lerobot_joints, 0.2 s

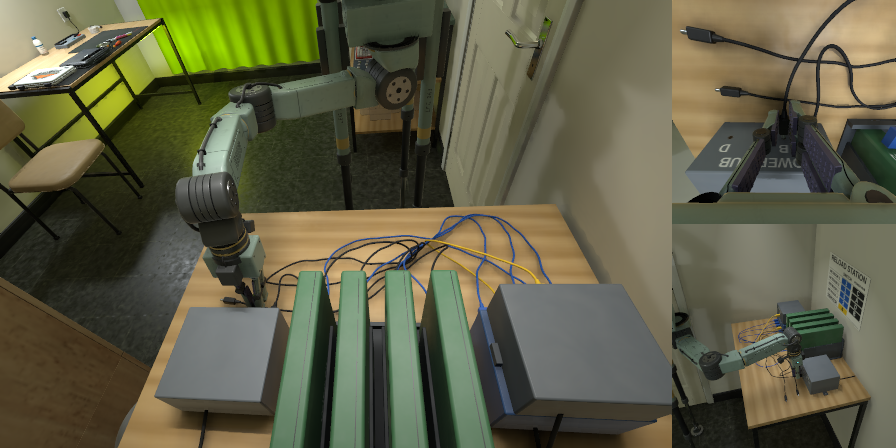R joints 75 95 -83 80 93 -91 11, 737 -346 54, 12 -2 -99, 11 99 0, 12. Torso joints 588. Camera 1054 -142 592, -67 -5 -74, 5 99 -11
{"j1.pos": 75.4, "j2.pos": 95.5, "j3.pos": -82.7, "j4.pos": 79.7, "j5.pos": 92.6, "j6.pos": -91.4, "j7.pos": 11.4, "grip.pos": 10, "t1.pos": 587.7}

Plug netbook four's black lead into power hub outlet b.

{"j1.pos": 74.5, "j2.pos": 95.4, "j3.pos": -82.8, "j4.pos": 78.4, "j5.pos": 92.4, "j6.pos": -91.4, "j7.pos": 10.9, "grip.pos": 0, "t1.pos": 587.7}
